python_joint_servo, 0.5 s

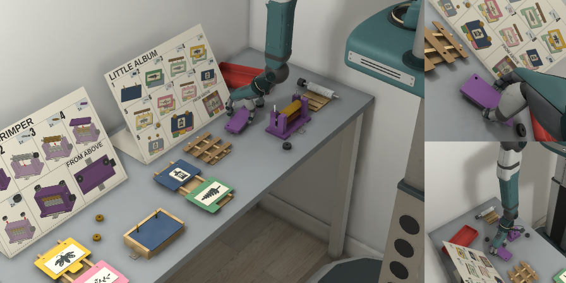R joints -10 89 90 -37 -2, 549 102 26, 1 -2 -100, 98 20 1, 47, tips 15 16 124, 24 77 125, 6 78 125. Torso joints 936. Base. Camera -638 1428 1280, 56 -56 -61, -72 -70 -1
arm.servo_j([-0.177, 1.554, 1.569, -0.637, -0.036])
arm.gripper.move(0.047)
arm.move_thumb(0.015, 0.016, 0.124)
arm.move_index(0.024, 0.077, 0.125)
arm.move_middle(0.006, 0.078, 0.125)
torso.move(0.936)
base.move(0.000, 0.000, 0.000)

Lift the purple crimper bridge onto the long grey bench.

arm.servo_j([-0.176, 1.553, 1.571, -0.639, -0.037])
arm.gripper.move(0.067)
arm.move_thumb(0.014, 0.006, 0.124)
arm.move_index(0.024, 0.087, 0.126)
arm.move_middle(0.006, 0.088, 0.125)
